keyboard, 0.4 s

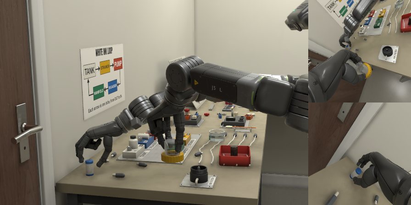R -204 398 1289, -34 94 -3, -93 -35 -9, 40, tips 15 19 124, 24 74 125, 6 74 125, -10 40 66, -22 39 59. L 39 297 1080, 6 100 4, 53 0 -85, 31, tips 15 -23 124, 24 -68 125, 6 -69 125, -10 -43 56, -22 -42 51. Base. Camera 445, 0 17 99, 100 2 0

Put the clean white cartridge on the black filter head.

R> f4 x6 thumb 1 4 0 index 0 -4 0 middle 0 -5 0 L> x15
